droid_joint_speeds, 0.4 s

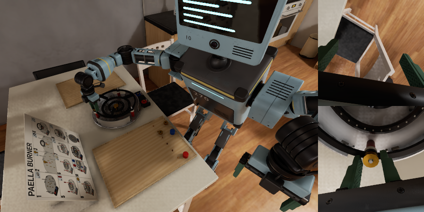R joints 109 72 -80 84 87 -88 6, 509 -530 94, 0 0 -100, -10 100 0, 33. L joints 8 134 37 99 130 -89 32, 465 336 354, 0 0 -100, 0 100 0, 110. Torso joints 354. Base. Camera 762 269 815, -51 -50 -70, -69 72 -1

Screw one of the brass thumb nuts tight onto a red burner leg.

[0.05, 0.01, -0.08, 0.00, 0.03, 0.03, -2.21, 0.70, -0.01, 0.00, 0.00, 0.00, 0.00, 0.01, 0.00, 0.00, 0.003, 0.000, 0.000, 0.000]
